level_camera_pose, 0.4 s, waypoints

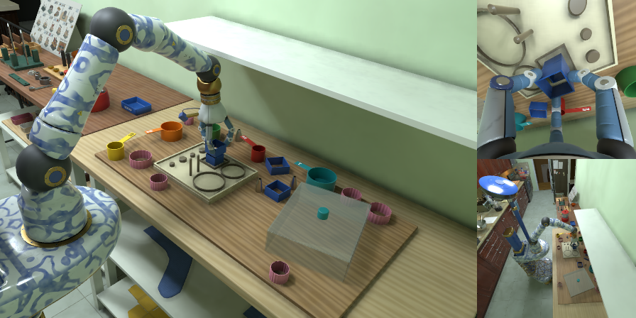R -35 634 1113, 12 99 0, 21 -3 98, 48, tips 0 -34 146, 24 14 145, -30 17 146. Base. Camera 1585, 3 52 85, 100 -6 0
R491658528512599500521497598048t500500500i500500500m500500500 B500500500

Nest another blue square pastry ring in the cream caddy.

R491659528511599500521498598033t500515495i491493497m516486493
